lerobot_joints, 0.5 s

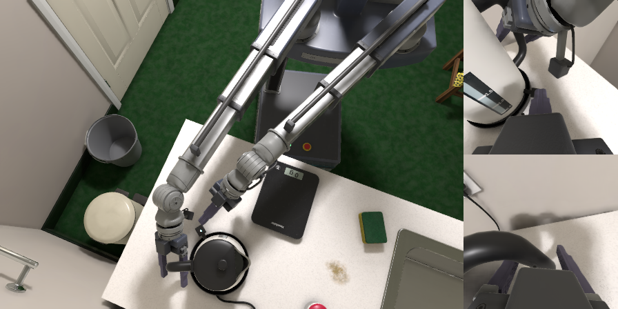R joints 25 162 162 37 -47 -14, 898 -456 98, 80 10 -58, -21 -87 -44, 62. L joints -39 143 167 1 -41 -2, 734 -400 81, 57 -49 -66, -65 -76 0, 0. Torso joints 659. Camera 815 -311 1018, -29 -3 -96, -12 99 0
{"right_j1.pos": 25.2, "right_j2.pos": 162.4, "right_j3.pos": 162.4, "right_j4.pos": 36.5, "right_j5.pos": -46.6, "right_j6.pos": -14.4, "right_grip.pos": 77, "left_j1.pos": -39.5, "left_j2.pos": 143.0, "left_j3.pos": 166.8, "left_j4.pos": 1.5, "left_j5.pos": -41.0, "left_j6.pos": -1.7, "left_grip.pos": 0, "t1.pos": 658.8}

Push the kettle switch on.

{"right_j1.pos": 26.5, "right_j2.pos": 151.6, "right_j3.pos": 151.6, "right_j4.pos": 37.4, "right_j5.pos": -47.6, "right_j6.pos": -15.7, "right_grip.pos": 77, "left_j1.pos": -42.2, "left_j2.pos": 116.9, "left_j3.pos": 140.3, "left_j4.pos": -2.0, "left_j5.pos": -35.9, "left_j6.pos": 2.8, "left_grip.pos": 0, "t1.pos": 659.7}
